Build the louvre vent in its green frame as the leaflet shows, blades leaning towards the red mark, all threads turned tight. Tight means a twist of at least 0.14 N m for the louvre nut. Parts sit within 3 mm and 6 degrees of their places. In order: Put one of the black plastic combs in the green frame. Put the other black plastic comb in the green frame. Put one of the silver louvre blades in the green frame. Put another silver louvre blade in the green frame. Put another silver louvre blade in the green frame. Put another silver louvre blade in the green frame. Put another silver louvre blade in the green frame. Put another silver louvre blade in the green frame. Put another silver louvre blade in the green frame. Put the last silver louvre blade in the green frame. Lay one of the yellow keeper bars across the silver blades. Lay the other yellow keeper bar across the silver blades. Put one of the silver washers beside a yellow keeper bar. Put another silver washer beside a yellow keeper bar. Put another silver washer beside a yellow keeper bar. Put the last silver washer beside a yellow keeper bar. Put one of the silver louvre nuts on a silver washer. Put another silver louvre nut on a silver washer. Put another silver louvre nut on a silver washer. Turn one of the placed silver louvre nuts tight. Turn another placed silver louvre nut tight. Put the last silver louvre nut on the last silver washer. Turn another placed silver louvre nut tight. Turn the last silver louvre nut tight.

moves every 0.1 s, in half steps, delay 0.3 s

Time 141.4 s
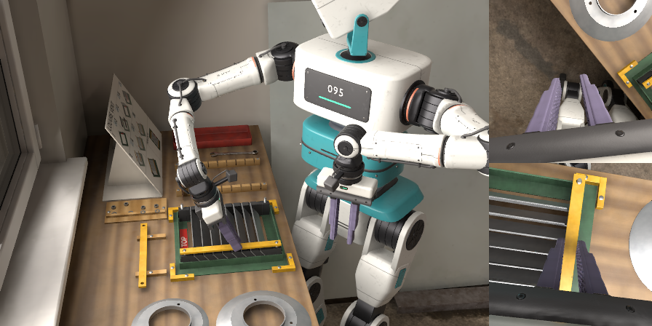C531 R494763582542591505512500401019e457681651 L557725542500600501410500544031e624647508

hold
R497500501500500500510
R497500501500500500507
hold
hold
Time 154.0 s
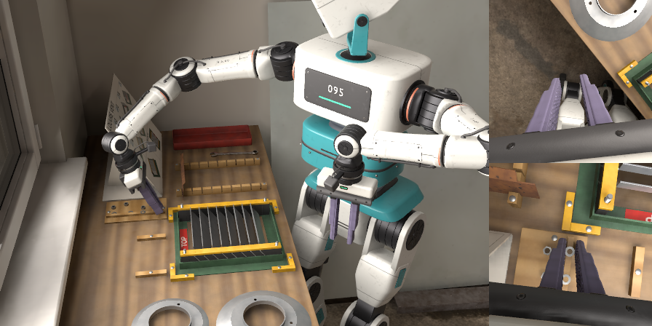C531 R434773639540591505512500401015e456678682 L557725542500600501410500544031e624647508

R499472502
R499454502500496500500
R504442500500490500500
R529438500500484500500
R558442499500480500500
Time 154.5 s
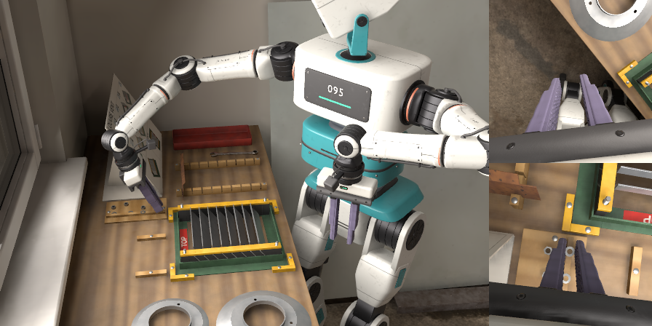C531 R433769640540592505512500401015e456675684 L557725542500600501410500544031e624647508

R587464499500482500500
R608488496501484498500e512486536
R615500496501484498500e510490528
R618500495499486497500e509494523
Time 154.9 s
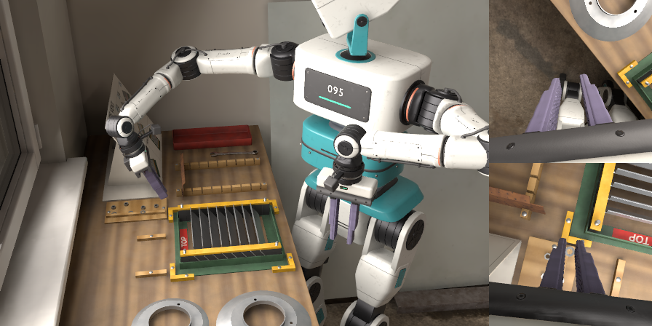C531 R440757640538592509523500403015e457671691 L557725542500600501410500544031e624647508

R618500495499486497500
R618500495499486497500
R618500495500486496500
R618500495499484497500
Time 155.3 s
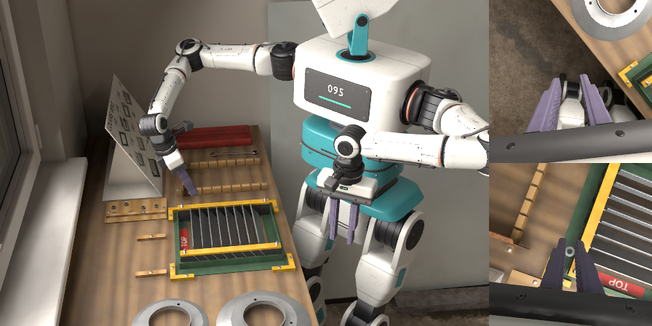C531 R467755639536592514535501406015e460668699 L557725542500600501410500544031e624647508

R618500495501484498500
R615500496501486498500
R602500497500486496500
R582504498499486497500e487516454
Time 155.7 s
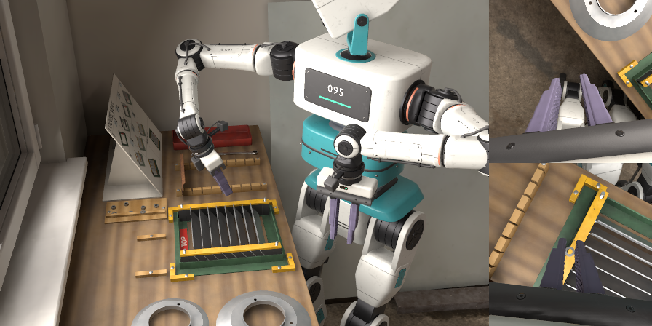C531 R493755638534592519546501411015e459671696 L557725542500600501410500544031e624647508

R549512498499486497500
R517516499499488497500
R503512502501492498500
hold
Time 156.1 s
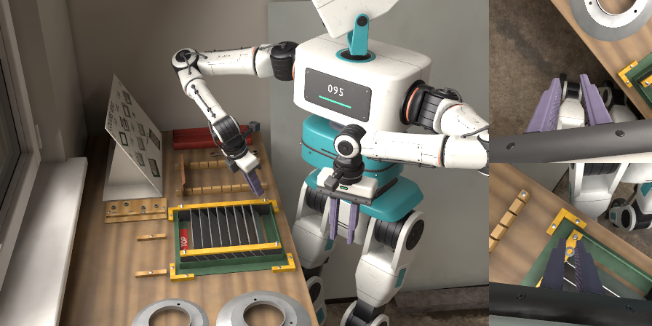C531 R511756638533592522555501416015e457674688 L557725542500600501410500544031e624646508

R498502499500500500500
R498500499
R500500500
R507502504
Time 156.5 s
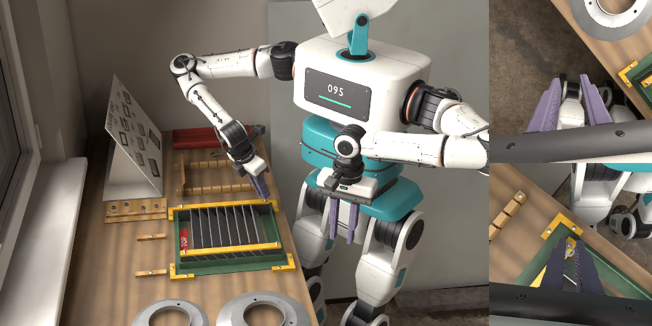C531 R514758638533591525560500420015e456676684 L557725542500600501410500544031e624646508

R511506509
R511510509
R509512508
R505512503
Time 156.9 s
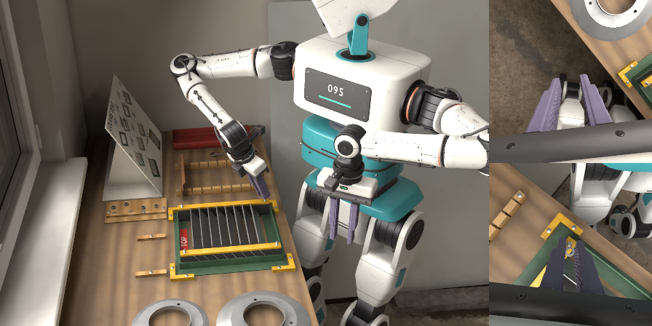C531 R515758639533591524560500420015e456676685 L557725542500600501410500544031e624646508

R502512501
R500512500
R498512499
hold
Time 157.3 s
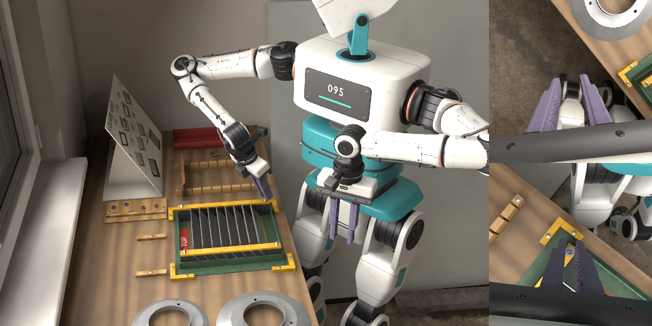C531 R516761640533591525560500420015e456678685 L557725542500600501410500544031e624646508

hold
hold
R498500499499500502510
R498500499500500500507
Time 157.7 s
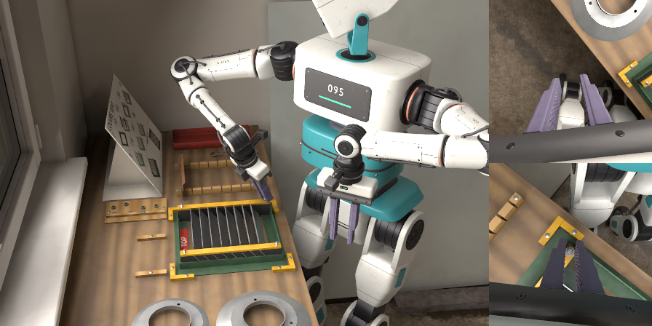C531 R516763640533591525560500420015e457678685 L557725542500600501410500544031e624646508

R498500499500500500500
hold
hold
hold
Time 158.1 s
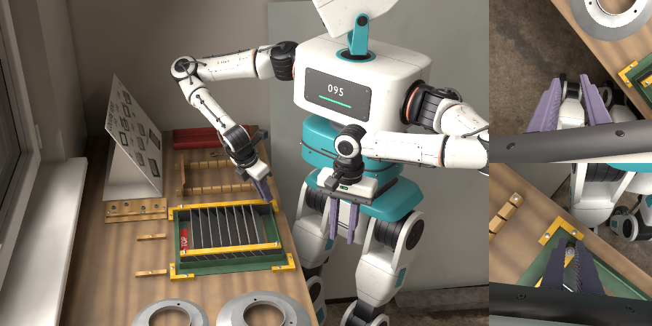C531 R516763640533591525560500420015e457678685 L557725542500600501410500544031e624646508

R502492501
R502476501
R483466501499502502500
R452468500498506506500
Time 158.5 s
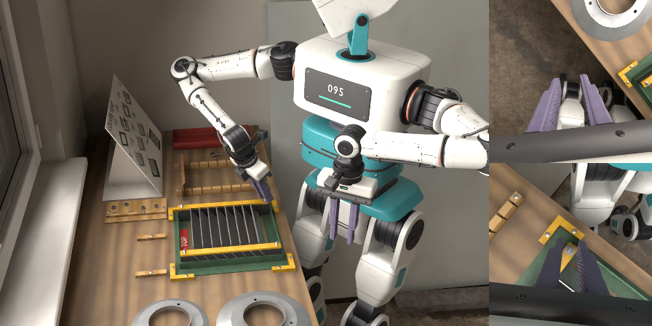C531 R516763640533591524560500420022e457678685 L557725542500600501410500544031e624646508

R420478498499510509500
R394490498500512512500
R379500500499514513500
R374502499496514514500
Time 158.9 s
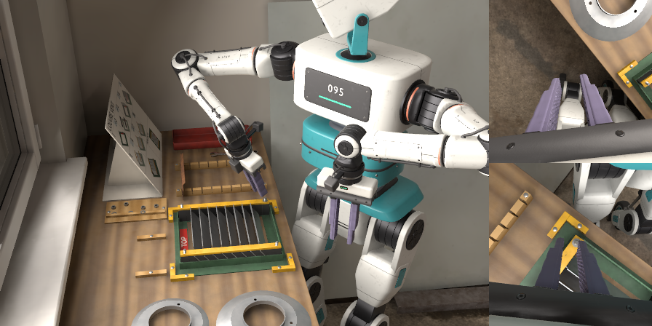C531 R506756640530593522556501417022e458673691 L557725542500600501410500544031e624646508

R376502501496514514500
R376502501497516515500
R374502499497516515500
R375502498496516514500
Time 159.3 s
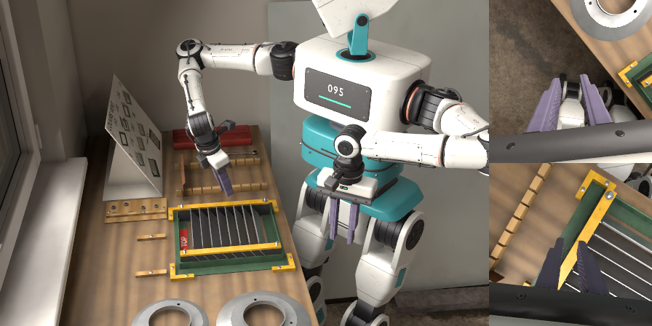C531 R479756639523596516546504412022e460669700 L557725542500600501410500544031e624646508

R377502499496516514500e496490495
R376502501496514514500
R375502498494514513500
R375502498494516513500
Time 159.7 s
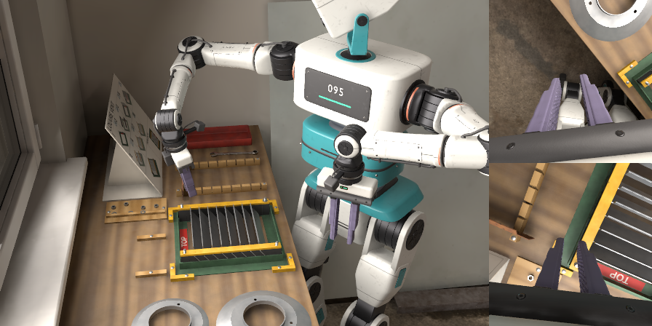C531 R456756639517598512536505407022e461668701 L557725542500600501410500544031e624646508

R392516497493518515500
R424538496492520516500
R456550498492518516500
R482544498494512513500
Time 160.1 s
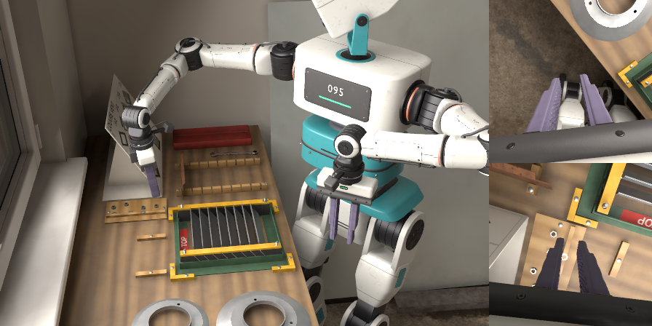C531 R428756638510599506524503403022e459668697 L557725542500600501410500544031e624647508

R497528498497508508500
R501512498
hold
R500502500
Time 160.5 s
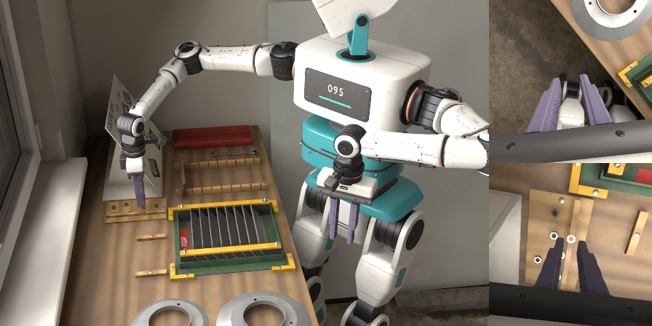C531 R420766638501600500512500401022e459670696 L557725542500600501410500544031e624647508

hold
R501506498
R503516499
R502524501499500502500
R502528501
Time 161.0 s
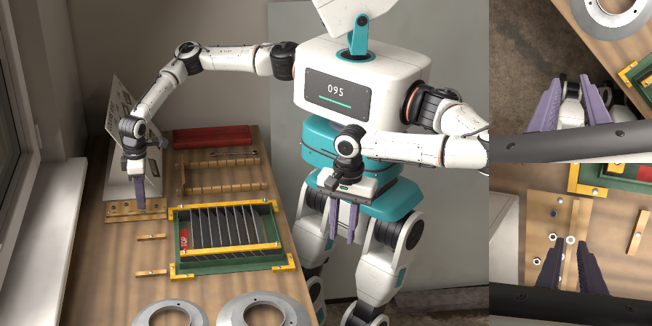C531 R420766638500600500512500401022e459671695 L557725542500600501410500544031e624647508

R503526499
R501520498
R500512500
hold
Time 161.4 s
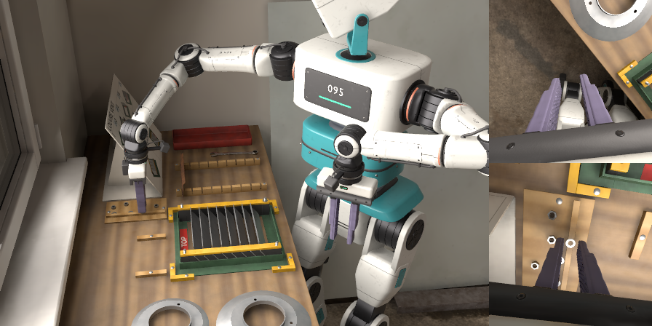C531 R421772638500600500512500401022e459673695 L557725542500600501410500544031e624647508

hold
hold
hold
R498500499500500500478
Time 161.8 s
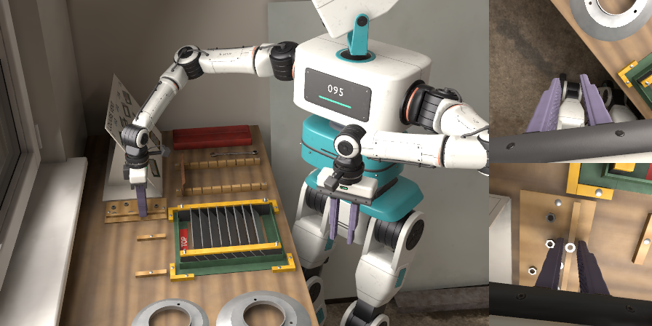C531 R421774638500600500512500401022e459673694 L557725542500600501410500544031e624647508

hold
hold
hold
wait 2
R502492501
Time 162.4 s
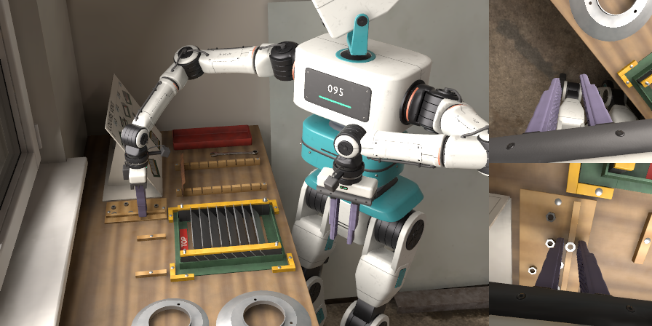C531 R420774638500600500512500401015e458673694 L557725542500600501410500544031e624647508

R502478501
R500460500
R500442500
R514436493e503476514
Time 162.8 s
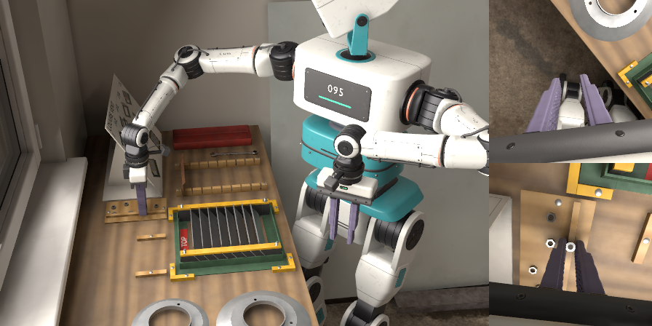C531 R421772638499600500512500401015e459672695 L557725542500600501410500544031e624647508

R542440475e502476511
R571458460
R590482449
R601496444
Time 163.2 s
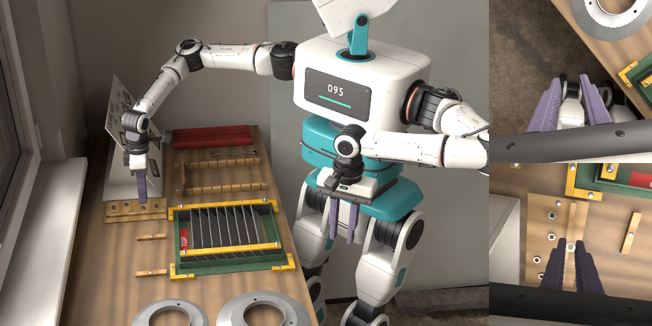C531 R423760637499600500512500401015e460669698 L557725542500600501410500544031e624646508

R605500441
R605500441
R605502441e484510451
R605502441e482508443
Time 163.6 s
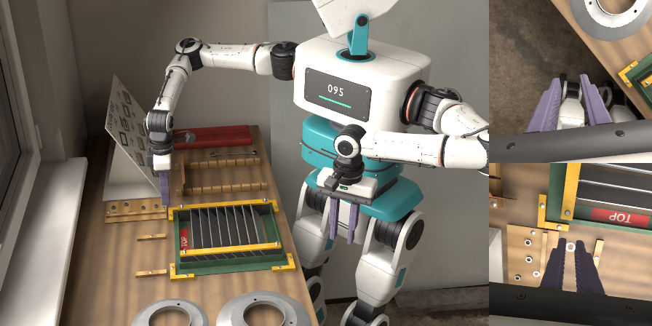C531 R446756624499600500512500401015e459668696 L557725542500600501410500544031e624646508

R603500440e482510431
R605500441
R605500441
R603500440
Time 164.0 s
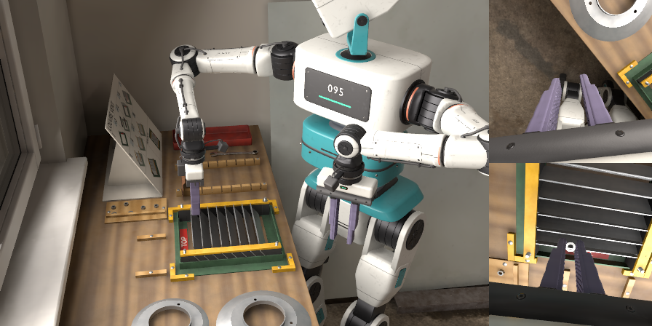C531 R469757611499600500512500401015e455671683 L557725542500600501410500544031e624647508

R605500441
R605500441e510518392
R603500440e518516390
R595500445e527520399
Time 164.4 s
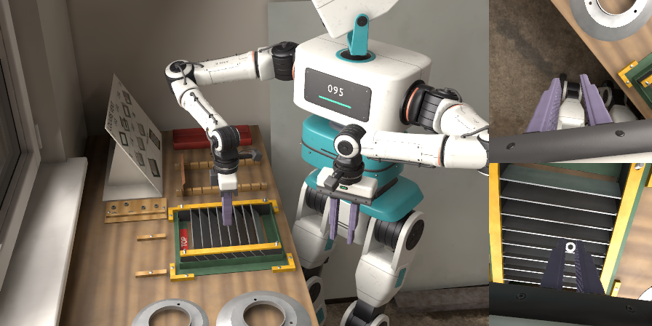C531 R492757599499600500512500401015e454676662 L557725542500600501410500544031e624647508

R585500453e530518412
R562506466
R534516481
R512518493
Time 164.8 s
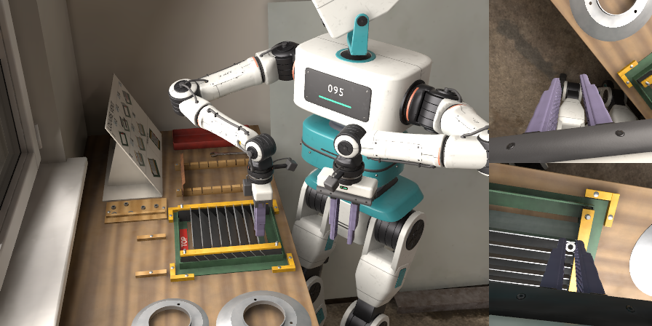C531 R514756587499600500512500401015e460680639 L557725542500600501410500544031e624647508

R503510499
hold
R500500500
hold
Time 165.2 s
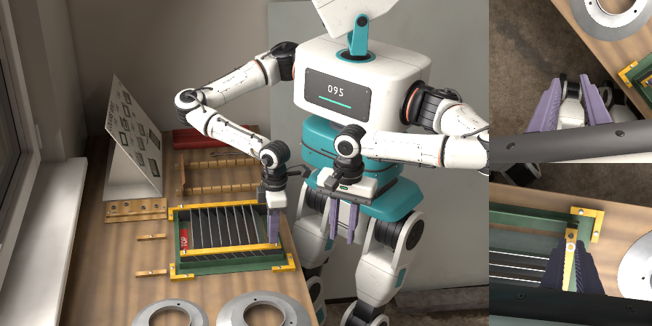C531 R518759585499600500512500401015e463682634 L557725542500600501410500544031e624647508

R504502500
R515506503
R518510502
R512514500
R503516499
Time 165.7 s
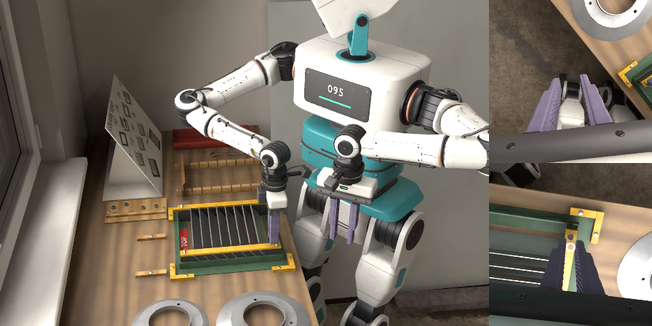C531 R520760585500600500512500401015e463683634 L557725542500600501410500544031e624647508

R500516500
R500512500
hold
hold
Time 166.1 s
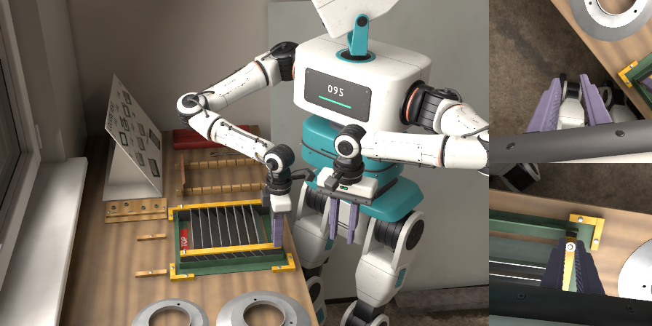C531 R521763585499600500512500401015e464685633 L557725542500600501410500544031e624647508

hold
R500500500500500500510
R500500500500500500507
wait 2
R500492500
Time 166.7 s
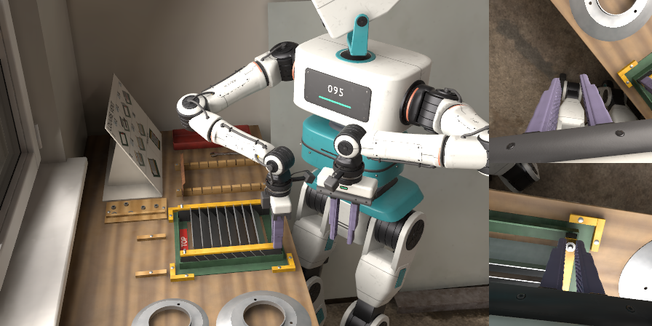C531 R521764585499600500512500401015e465685633 L557725542500600501410500544031e624647508

R500474500
R483466508500506500500
R453468524500516500500
R425480539500526500500e462476580
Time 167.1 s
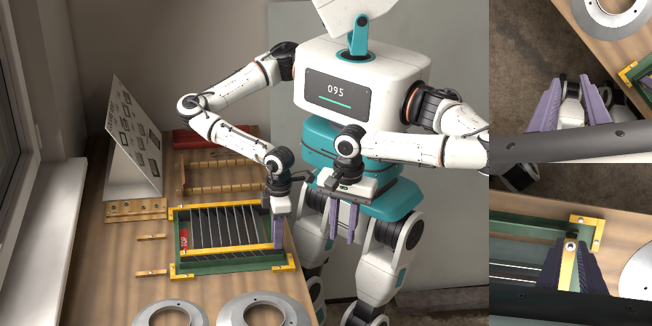C531 R521763585499600500512500401022e464685633 L557725542500600501410500544031e624647508

R403492551501534498500e461472604
R391500558501538498500
R388502559500538500500
R388504559500538500500
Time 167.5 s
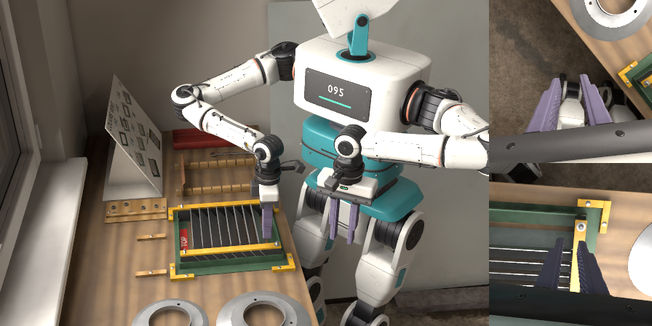C531 R509757591500600500497500400022e457679649 L557725542500600501410500544031e624647508

R388504559502540501500
R388502559502540501500
R387502558500538500500e512476581
R387504560500538500500e515478569
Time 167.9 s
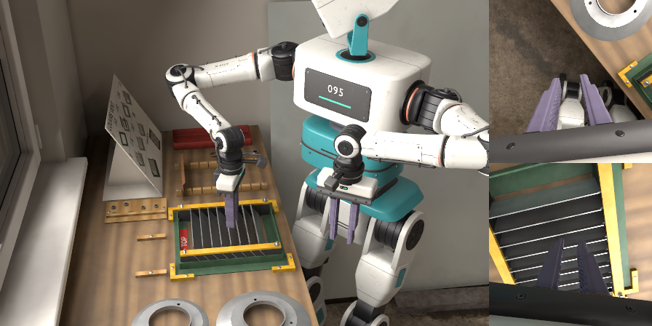C531 R484757604501600499468500405022e454675675 L557725542500600501410500544031e624647508

R388502559502540501500e515484557
R388502559502540501500e514488545
R387502558502538501500e512490536
R387502558499538502500e510492528
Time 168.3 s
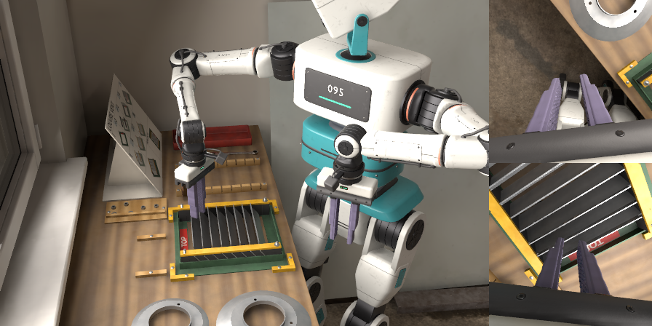C531 R459758617501600500441500419022e457671691 L557725542500600501410500544031e624646508

R389502557499540502500
R388502559502540501500
R388504559502538501500
R407518547502542501500
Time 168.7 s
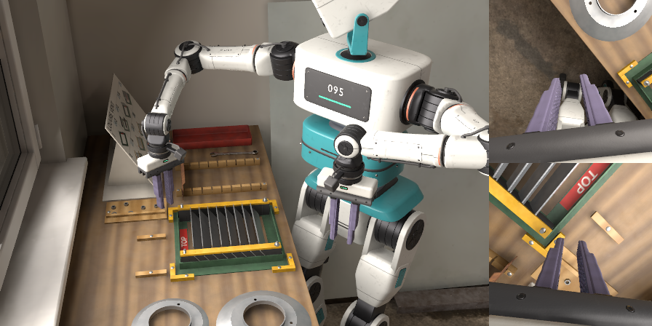C531 R434758629501600499420500440022e459669697 L557725542500600501410500544031e624646508

R440540530501546503500
R470548514501542503500
R490542505502530501500
R499526502502518501500
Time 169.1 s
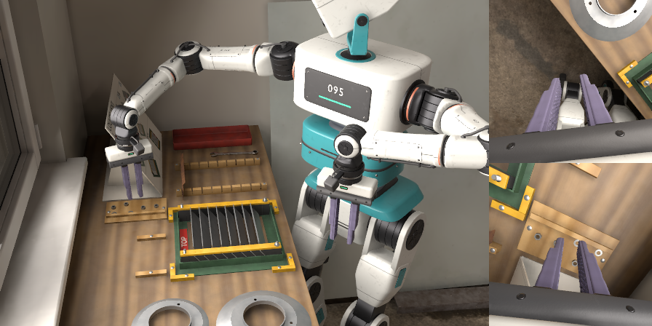C531 R412761640501600500405501469022e458672694 L557725542500600501410500544031e624646508

R501510498
hold
hold
hold
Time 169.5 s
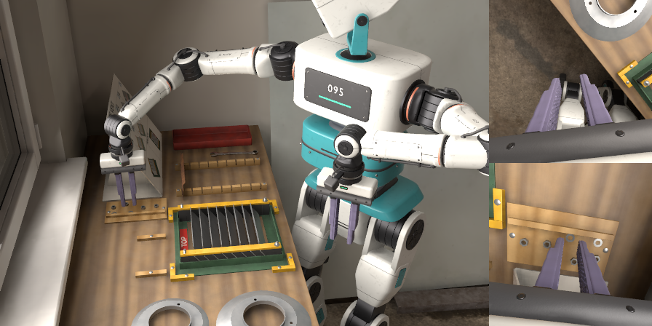C531 R410769641501600500401501488022e458674692 L557725542500600501410500544031e624646508

R502512501499500502500
R501522503
R501526503
R502524501e499502494
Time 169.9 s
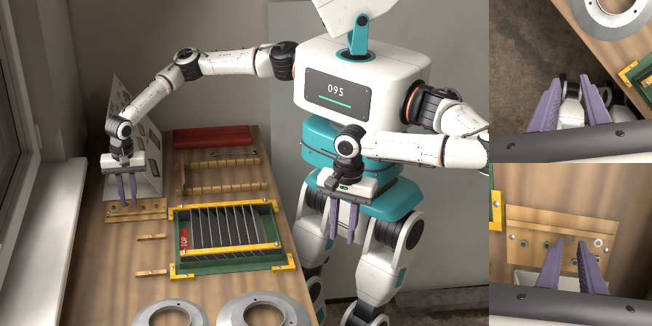C531 R410769641501600500401501488022e458674692 L557725542500600501410500544031e624646508

R502520501e499500494
R500514500
hold
hold
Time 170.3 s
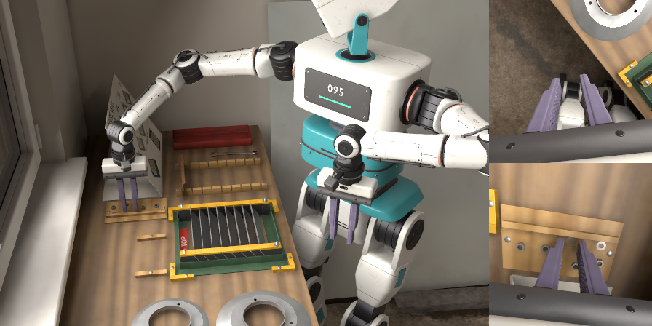C531 R410774642500600500401500488022e458675691 L557725542500600501410500544031e624647508

hold
R498502499500500500478
hold
hold
R501502498
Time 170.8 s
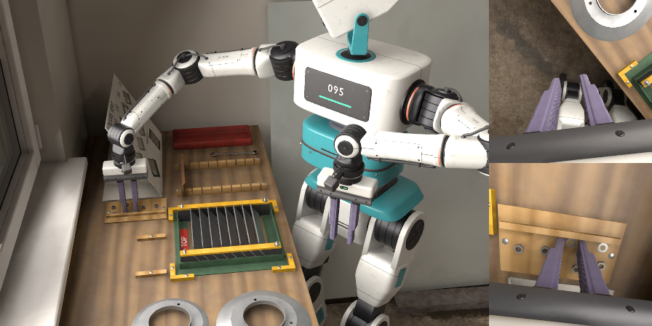C531 R410775642500600500401500488021e458676690 L557725542500600501410500544031e624646508

hold
hold
R500494500
R500480500
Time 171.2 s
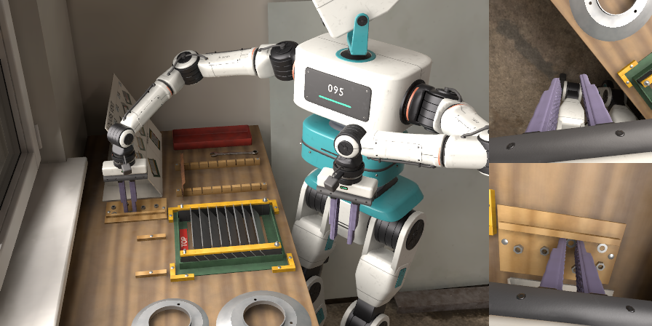C531 R410775642500600500401500488015e458676690 L557725542500600501410500544031e624646508

R499458502499498502500
R500436500500496500500
R510428488500494500500
R528432464500490500500
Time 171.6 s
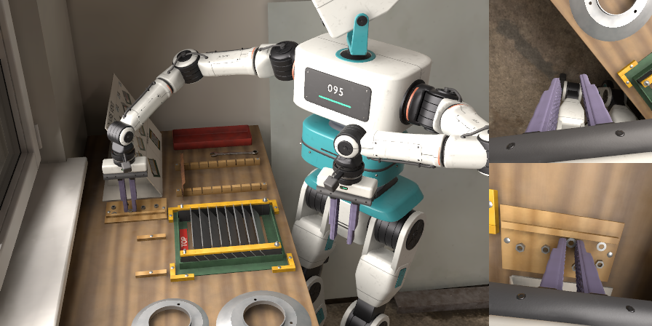C531 R410772642500600500401500488015e458675691 L557725542500600501410500544031e624646508

R547452438501490498500
R563478414501490498500
R573496402501490498500e484502454
R576500401500492500500e482502443
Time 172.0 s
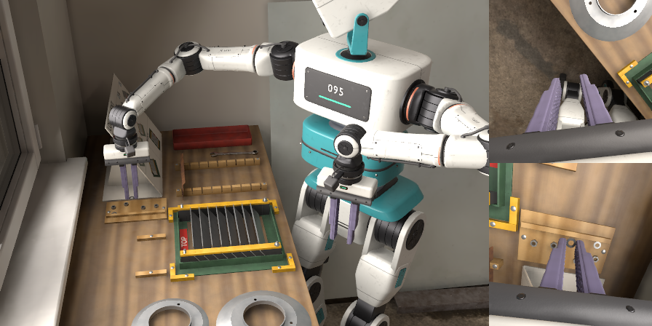C531 R415758636499600499402499482015e459670695 L557725542500600501410500544031e624646508

R575498399498492499500
R577498400498492499500
R576500401500492500500
R576500401500492500500
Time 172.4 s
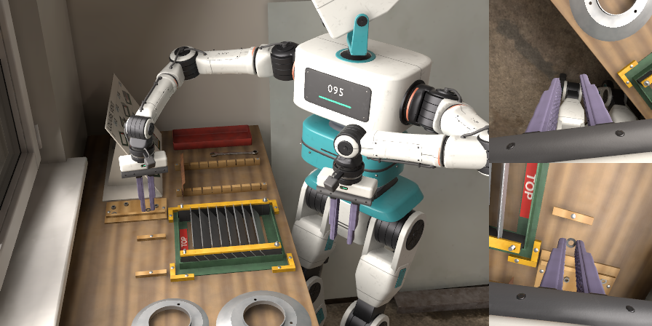C531 R433756613499600500403499475015e455671682 L557725542500600501410500544031e624647508

R571498405498490499500e497506420
R565500414498492499500e502502420
R549506436498492499500
R524516466498492499500
